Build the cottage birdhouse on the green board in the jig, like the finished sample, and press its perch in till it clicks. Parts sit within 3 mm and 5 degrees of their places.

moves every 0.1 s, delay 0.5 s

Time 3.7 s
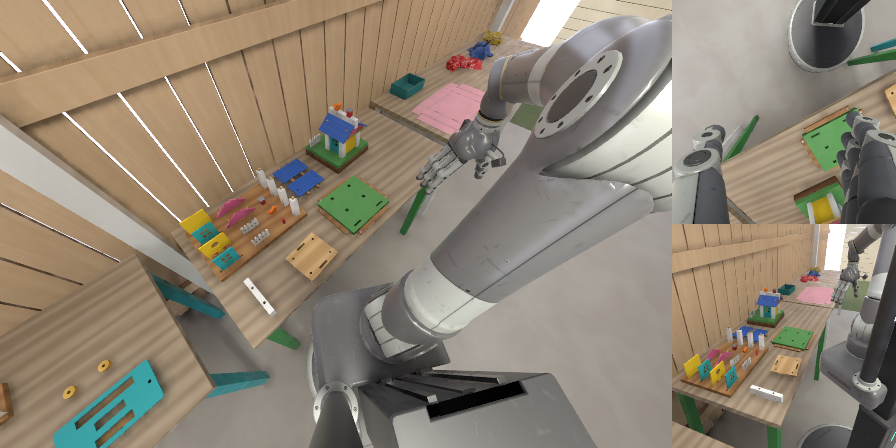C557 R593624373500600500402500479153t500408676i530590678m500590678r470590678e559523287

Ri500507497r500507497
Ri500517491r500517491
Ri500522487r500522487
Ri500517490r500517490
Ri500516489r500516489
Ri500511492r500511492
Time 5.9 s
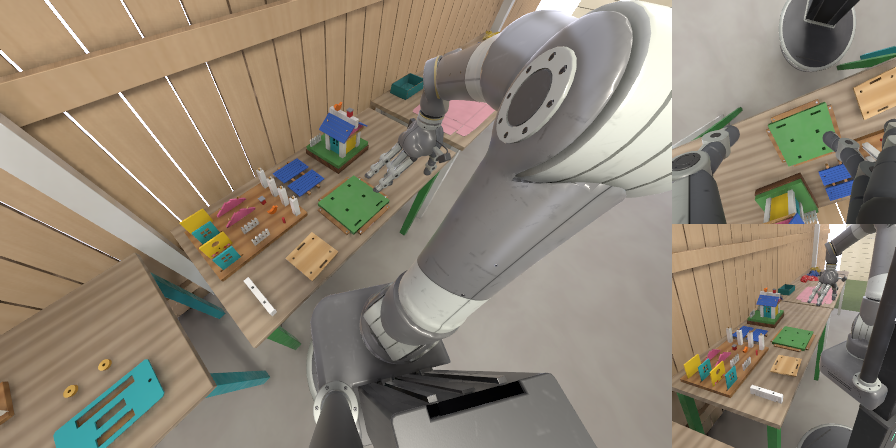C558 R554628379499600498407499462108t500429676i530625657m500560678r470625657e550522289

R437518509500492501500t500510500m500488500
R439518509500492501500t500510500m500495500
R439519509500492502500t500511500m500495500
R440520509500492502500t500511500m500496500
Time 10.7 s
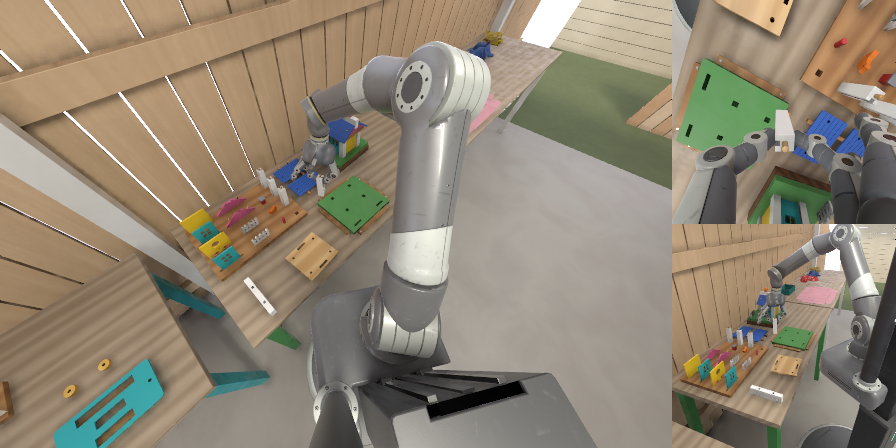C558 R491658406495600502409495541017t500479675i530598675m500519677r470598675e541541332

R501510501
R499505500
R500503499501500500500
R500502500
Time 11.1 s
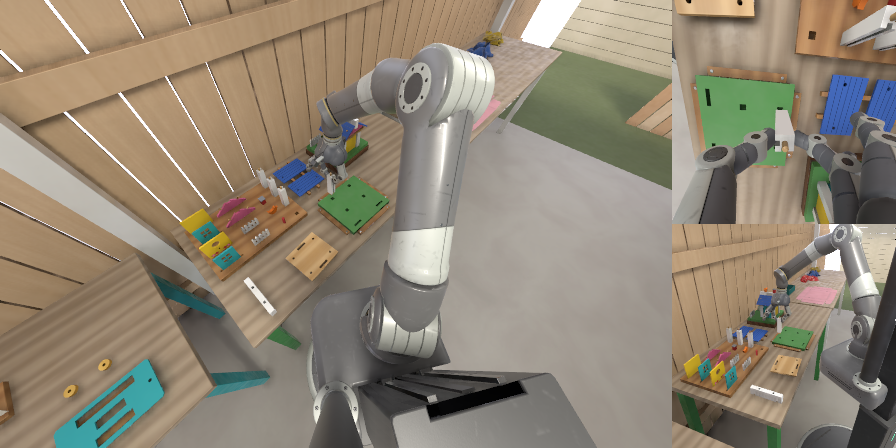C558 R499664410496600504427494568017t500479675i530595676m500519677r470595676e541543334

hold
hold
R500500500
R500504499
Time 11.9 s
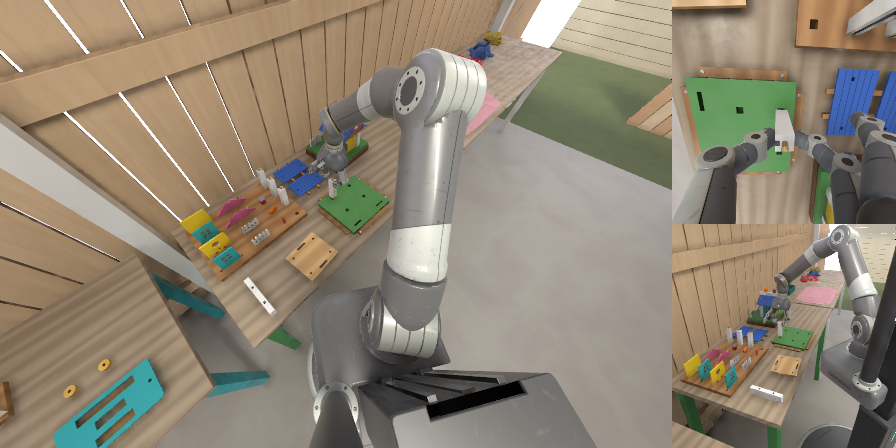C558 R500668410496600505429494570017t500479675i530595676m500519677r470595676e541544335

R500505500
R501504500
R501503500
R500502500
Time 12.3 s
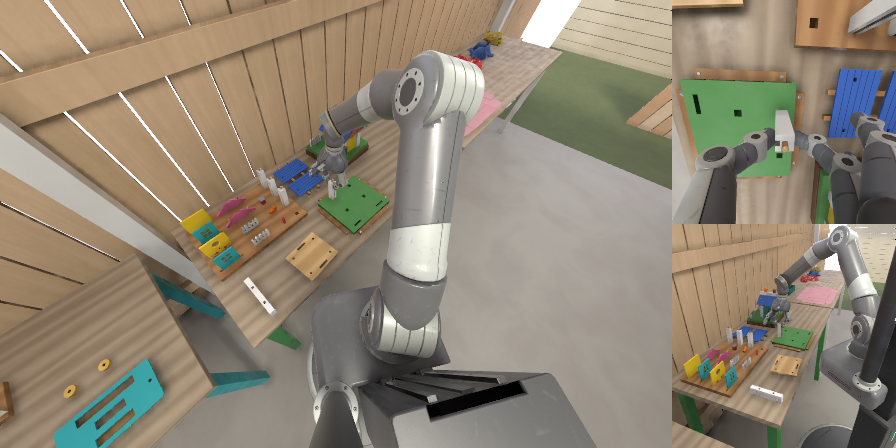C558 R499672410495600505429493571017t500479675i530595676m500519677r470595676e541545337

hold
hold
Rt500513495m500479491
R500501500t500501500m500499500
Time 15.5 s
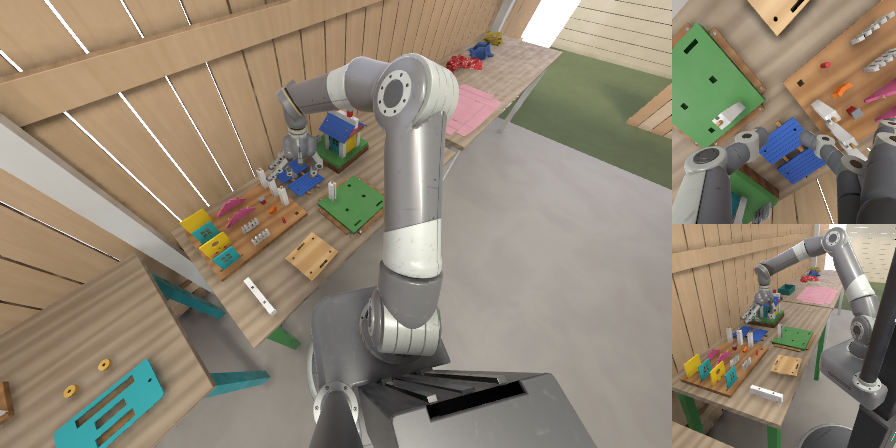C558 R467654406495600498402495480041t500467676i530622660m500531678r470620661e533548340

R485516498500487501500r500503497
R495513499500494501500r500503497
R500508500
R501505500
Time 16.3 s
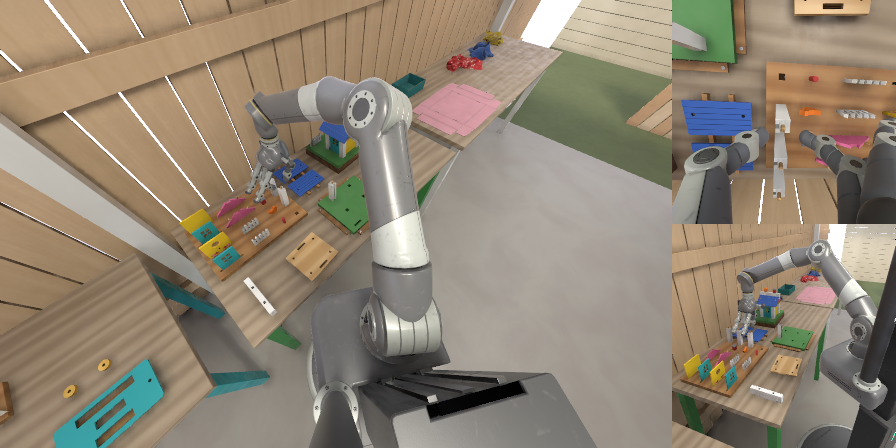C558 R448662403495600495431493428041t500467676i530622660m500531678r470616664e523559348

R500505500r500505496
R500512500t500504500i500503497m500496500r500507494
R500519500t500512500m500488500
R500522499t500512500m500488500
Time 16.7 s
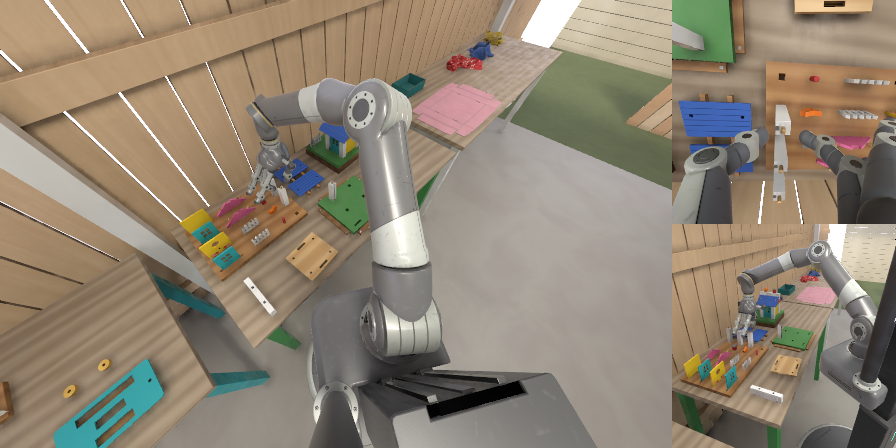C558 R448663403495600495431493428041t500467676i530622660m500531678r470617663e523560348

R499518499t500504499i500503497m500494498r500501499
R499511500t500513496i500500499m500481493r500497503
R500505500t500522490i500497502m500468484r500494505
Rt500528487i500495504m500461479r500492506
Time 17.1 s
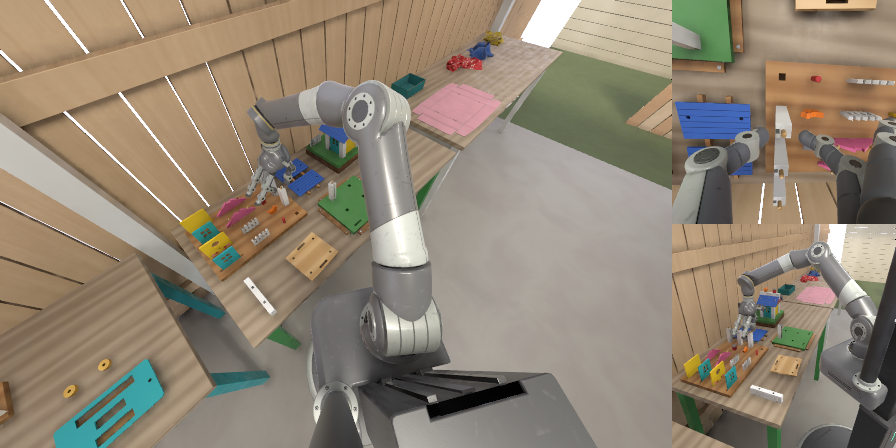C558 R448668403495600495431493428033t500471676i530621660m500527678r470624658e522562350

Ri500495504r500492506
Ri500496503r500492506
R500500500i500497502r500492505
R500493500r500492505
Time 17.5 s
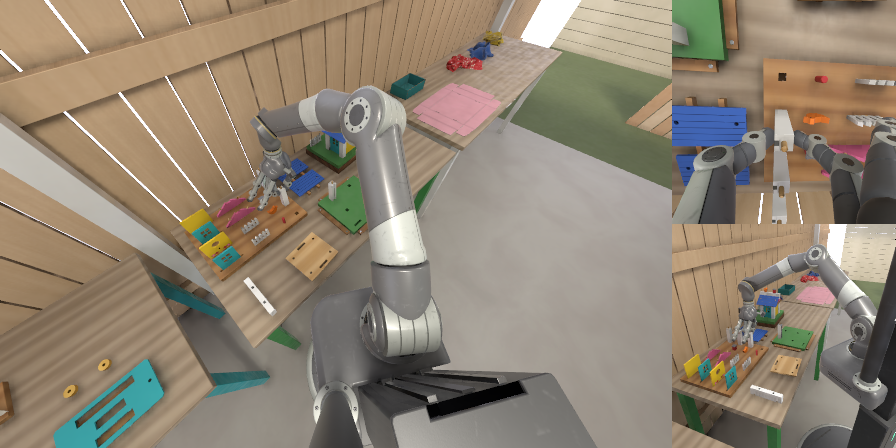C558 R447673403495600495431493428018t500478675i530617664m500519676r470622660e522564351

R501484501500501500500i500498501r500492505
R506472502500507500500i500498501r500492505
R511465504500514499500i500497502r500492505e508483489
R519465506500523498500i500496502r500493504e509482488
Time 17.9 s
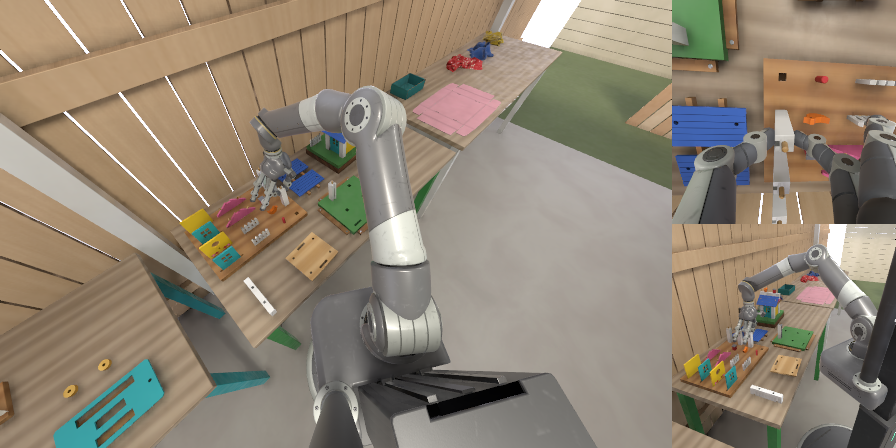C558 R447673403495600495431493428017t500479675i530610669m500519676r470611667e522564351

R524471509499530498500
R527477510499533498500
R528482510500534497500i500496502
R527486510500534497500
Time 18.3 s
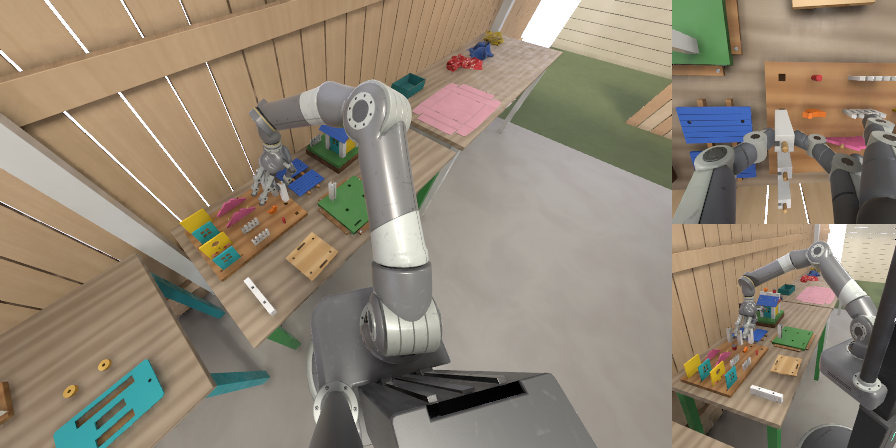C558 R450663404495600496423494436017t500479675i530607671m500519676r470602673e524558348

R527489510500535498500i500495502r500499500
R528491511500535498500
R528492510500534498500i500496502r500499500
R527493510500534498500i500496502r500498501
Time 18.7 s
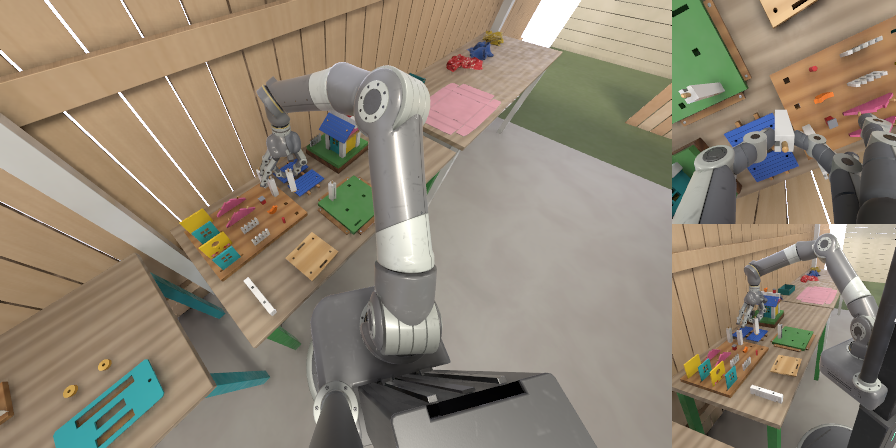C558 R461652408497600497402496480017t500479675i530603673m500519676r470598675e528551342

R528495510501535498500
R528496510501535499500e507494495
R528497510501534499500e507496497
R528499510501535499500
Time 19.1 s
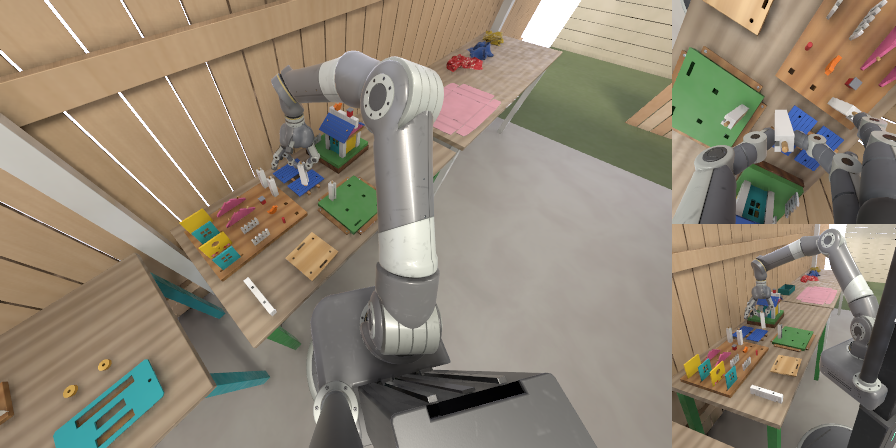C558 R473647413499600499406499533017t500479675i530598675m500519676r470596676e530547338

R527500510502535499500
R527501510502535499500
R528502510502535499500
R528505511502534500500
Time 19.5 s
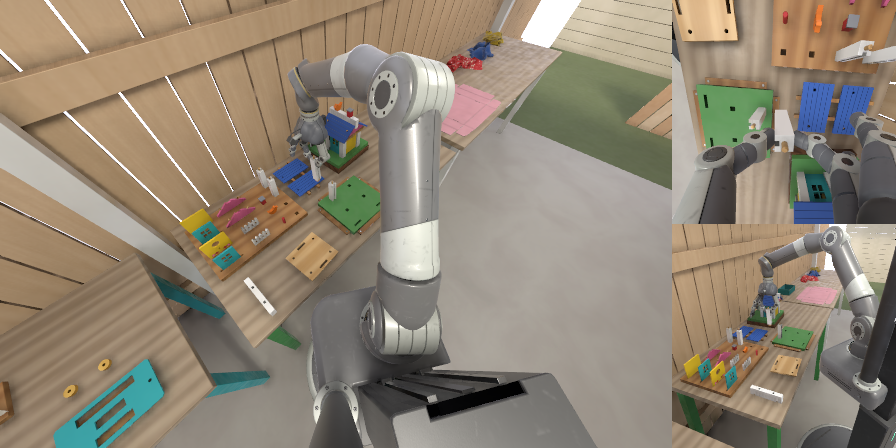C558 R484646417500600500431500573017t500479675i530595677m500519676r470595677e531545336

R527507510502534500500
R527509510502535500500
R527512510503535500500
R527518509503534500500
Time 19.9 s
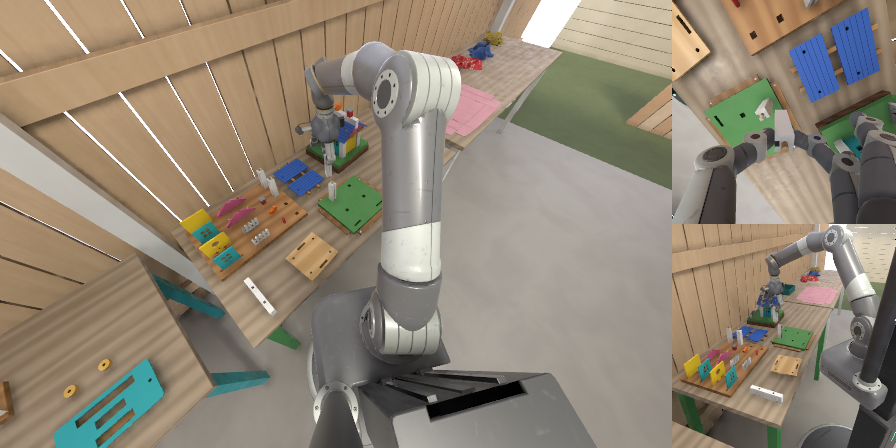C558 R498646422502600502486498599017t500479675i530595677m500519676r470595677e533544335

R525525509503531500500
R518532507502523500500e504512512
R510535504501513500500
R505526502501506500500
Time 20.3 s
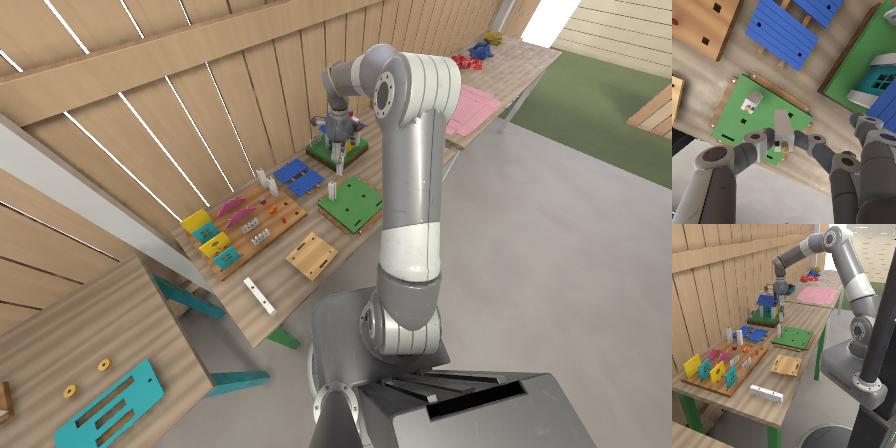C558 R510651427504600504538495592017t500479675i530595677m500519676r470595677e533545336

R501514500
R500506499
R500504499
hold
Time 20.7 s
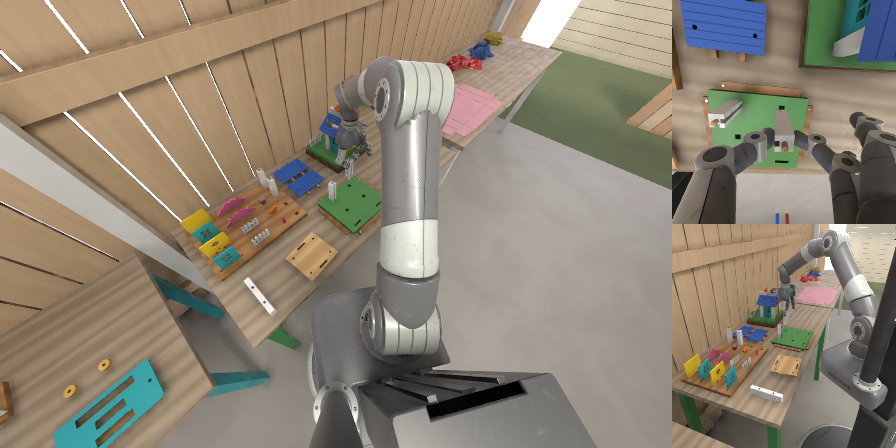C558 R519664430505600504568493573017t500479675i530595677m500519676r470595677e534549341

hold
R500500500
hold
hold
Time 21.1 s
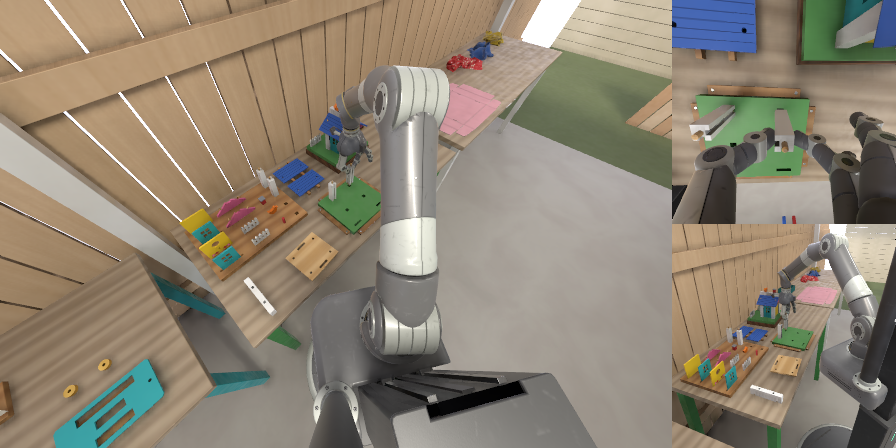C558 R519668430505600505570493571017t500479675i530595677m500519676r470595677e534551342

R499503500
R499506500500501499500
R500508500
R500508500
R500506499
R500505500
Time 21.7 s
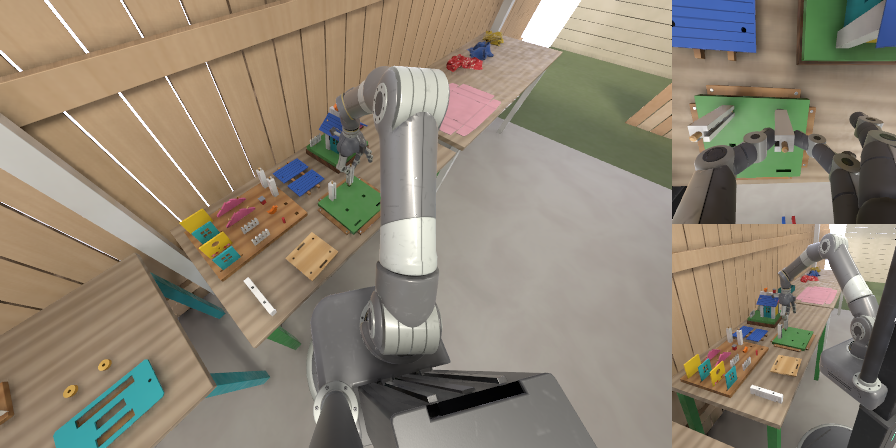C558 R519669430505600505569493572017t500479675i530595677m500519676r470595677e534551342

R500504500
R500503500
hold
R500501500
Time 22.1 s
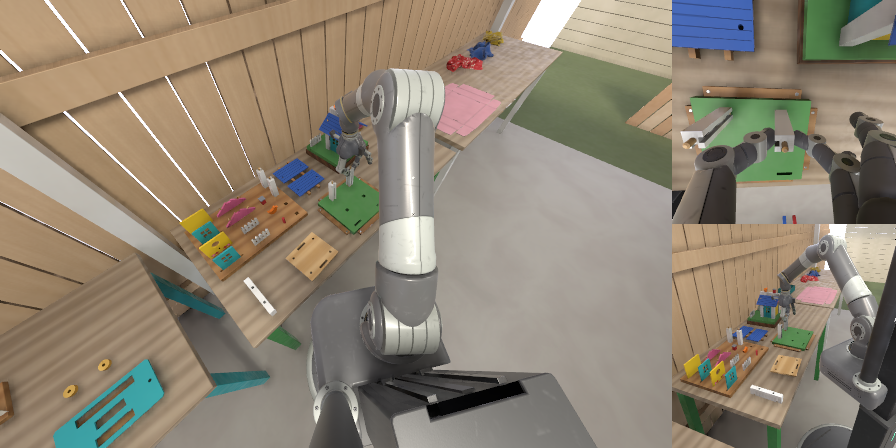C558 R519672430506600505570492571017t500479675i530595677m500519676r470595677e533552344

hold
hold
Rt500520492m500470487
Rt500507498m500489497
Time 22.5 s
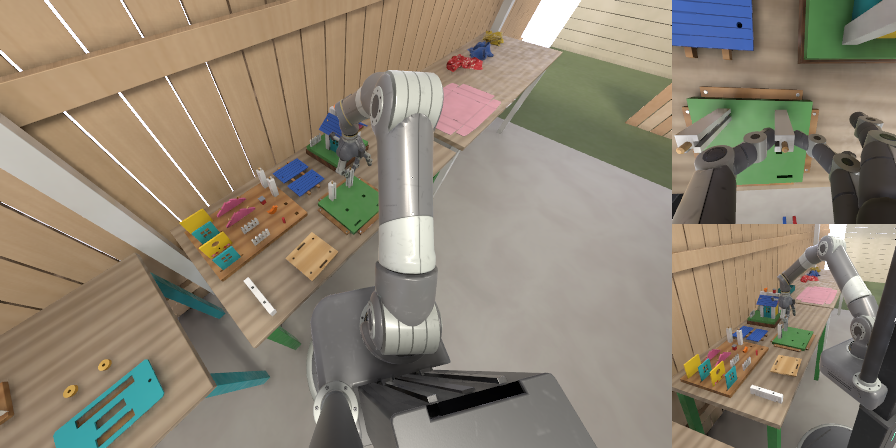C558 R519673430506600505570492571017t500479674i530595677m500519676r470595677e533553344

Rt500499500m500501500
Rt500498500m500502500
R500501500t500497500m500502500
Rt500496500m500503500
Rt500493500i500515492m500507500r500515492
Ri500522487m500507501r500520488
Rt500495501i500522486r500521487
Ri500515489r500516489
Ri500510492r500511492
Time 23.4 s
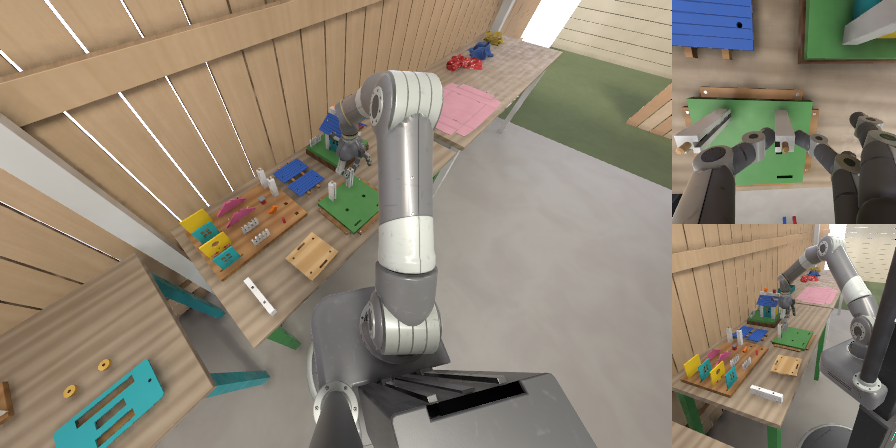C558 R519674430506600505570492571023t500476675i530595677m500522677r470595677e533553344

R500499500
R500497500r500503497
R500491500i500502498
R500484500t500498500m500502500
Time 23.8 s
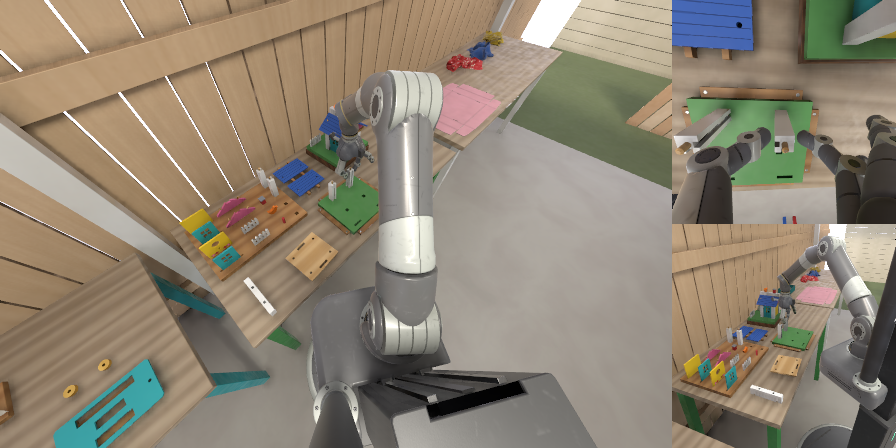C558 R519674430506600505570492571036t500469675i530616664m500529678r470616664e533553344

R499475499r500501499
R495470499
R481473497
R464479494
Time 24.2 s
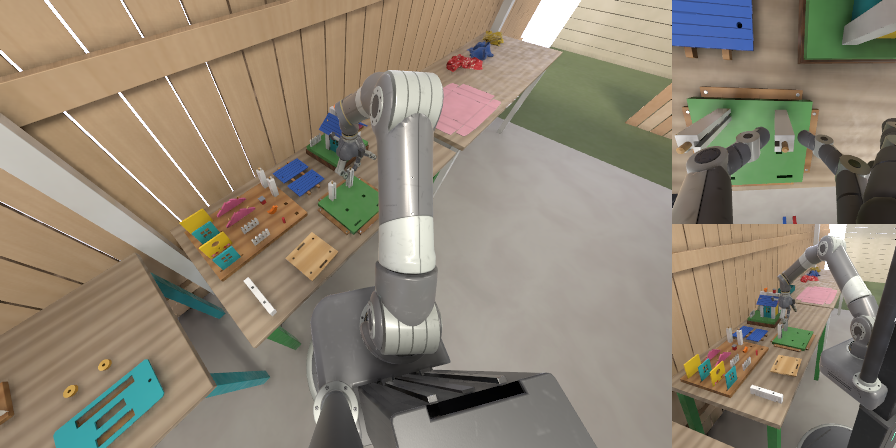C558 R519673430506600505570492571037t500469676i530623658m500529678r470623658e533552343

R449485492
R440489491
R437493490499500501500
R437495489
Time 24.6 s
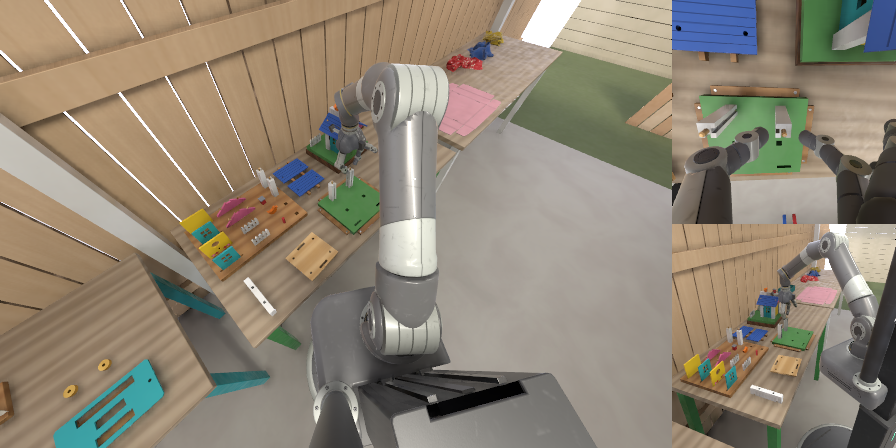C558 R517662430506600506570492571041t500467676i530625657m500531678r470624657e531548339

R437496490e475508501
R436498490e474511502
R436501490e471514502
R437502490500499501500e469517502
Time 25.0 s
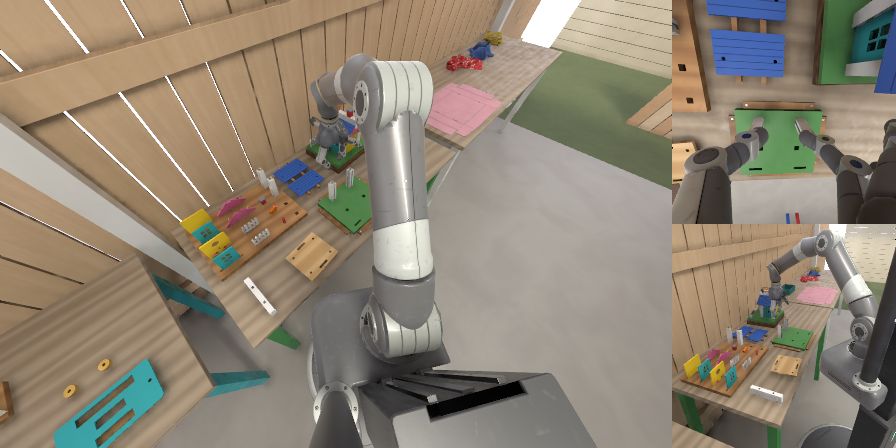C558 R494655426506600505570492571041t500467676i530625657m500531678r470625657e521548338

R438505490e469520502
R442508490e469522503
R456513493e474521503
R471515495e483517503
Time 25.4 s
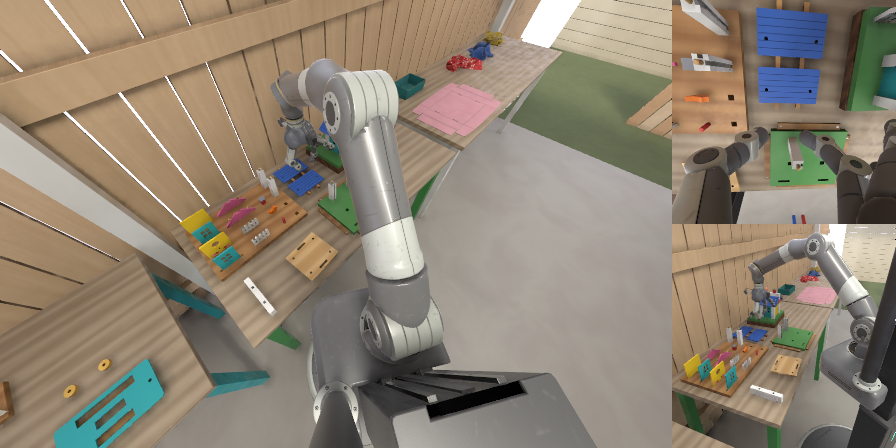C558 R466654421505600505570493571041t500467676i530625657m500531678r470625657e508553338

R487513498
R497510500
R500507500
R501505500
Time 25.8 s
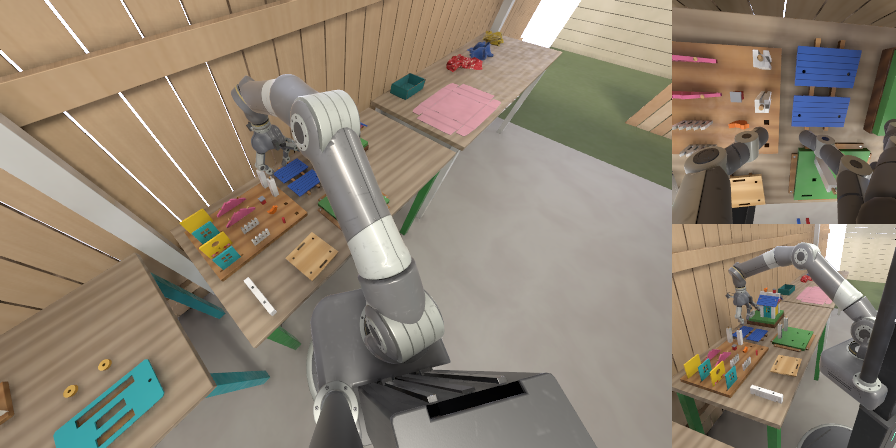C558 R439657416505600504570493571041t500467676i530625657m500531678r470625657e495563339

hold
hold
hold
R500505500
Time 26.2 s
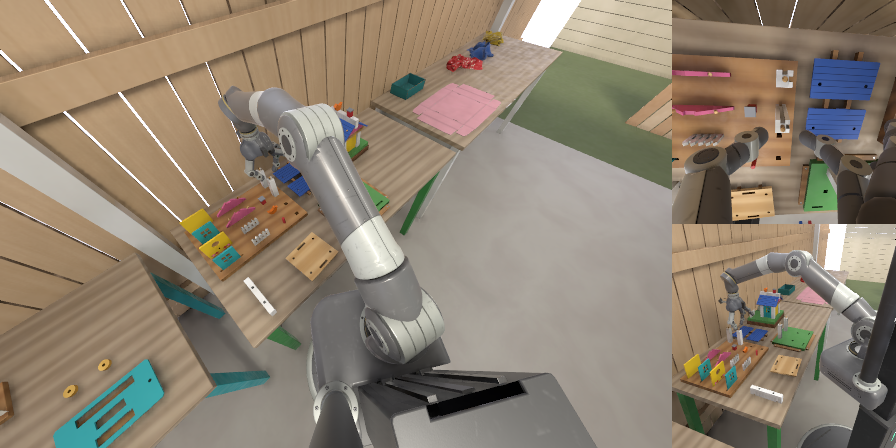C558 R434662416505600505570493571041t500467676i530625657m500531678r470625657e492565340

R501512499t500504500m500496500
R501520499500499500500t500512500m500488500
R500522500t500512500m500488500
R500518500t500504499i500499501m500494498r500499501
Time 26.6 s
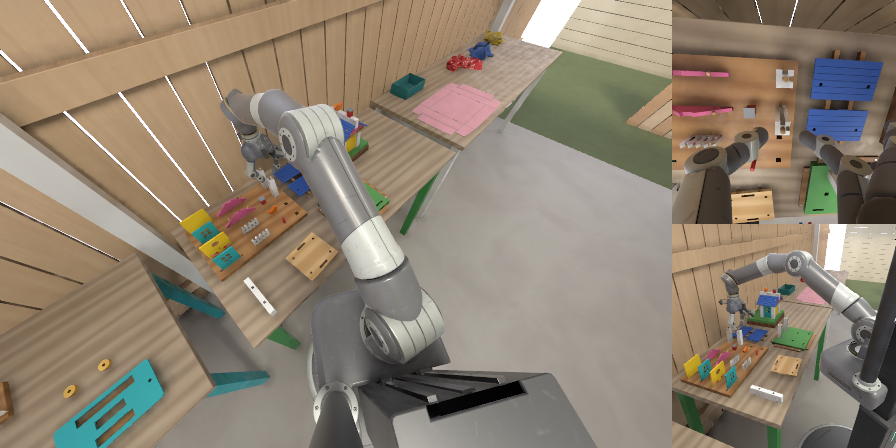C558 R434663416505600505570494571041t500467676i530625657m500531678r470625657e492566340

R500511500t500513496i500495505m500481493r500495505
R501505500t500523490i500493506m500467484r500493506
Rt500529487i500493506m500461479r500493506
Ri500492506r500492506
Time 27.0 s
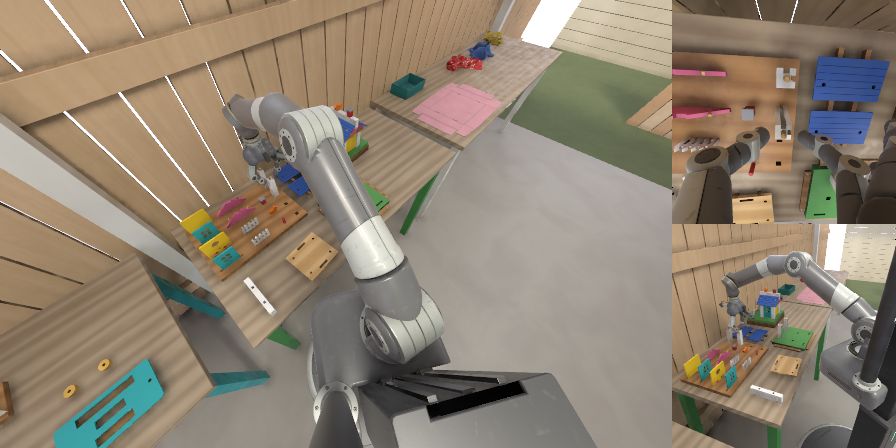C558 R434668415505600505569494572033t500470676i530625657m500527678r470625657e492567341

Ri500492506m500461479r500492506
R501500500t500526488i500492506r500492506
R500494500i500492505r500492505
R502487499i500492505r500493505
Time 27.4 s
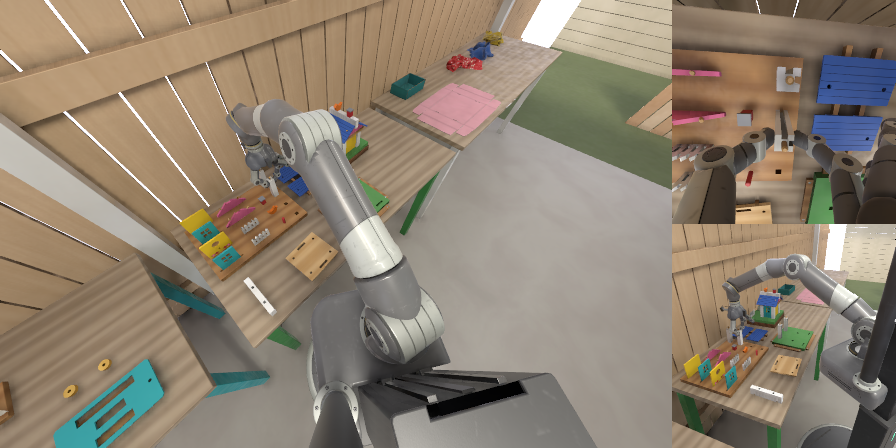C558 R434673416504600505569494572017t500478675i530619661m500518676r470619662e491569342

R508482495
R518482489i500494504r500496502
R533483481r500502499
R545485473i500497501r500502498
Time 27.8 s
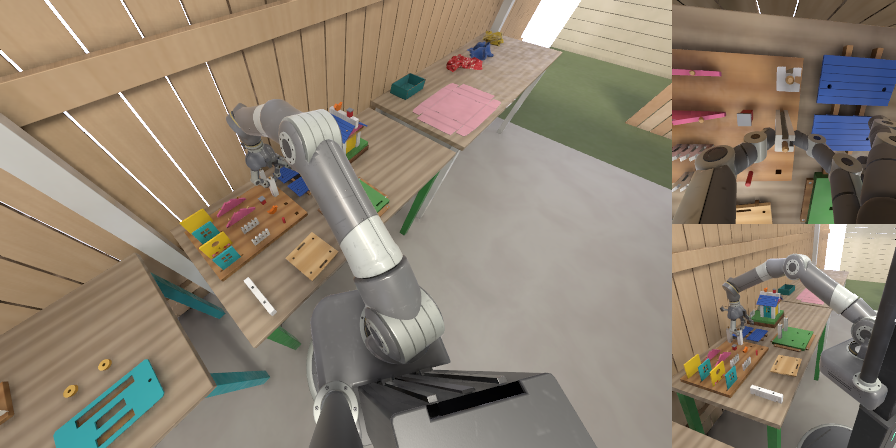C558 R434673415504600504569494572017t500479675i530611668m500518676r470610668e492569342

R552486470i500500499r500499500
R554489472i500500499r500498501
R556492475i500497501r500495502e534468477
R558493477i500494503r500495502e533473477
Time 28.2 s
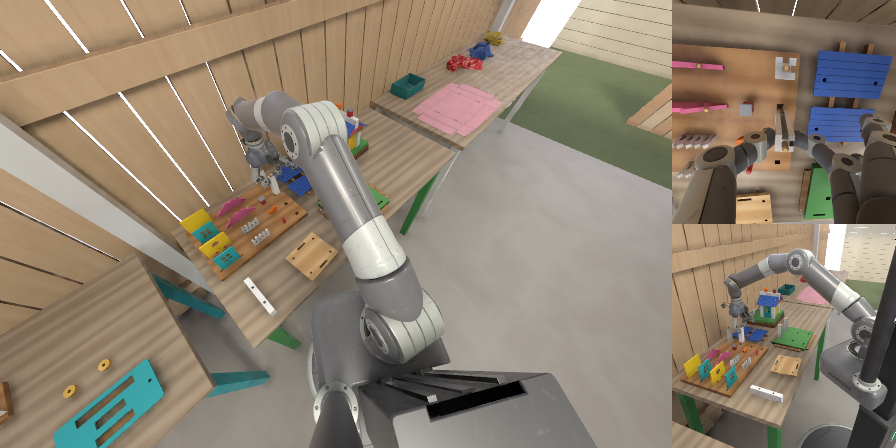C558 R440666412504600505569493572017t500479675i530603673m500518676r470603673e498558337

R560494480e530477477
R560495484r500495502
R561497491
R561500496
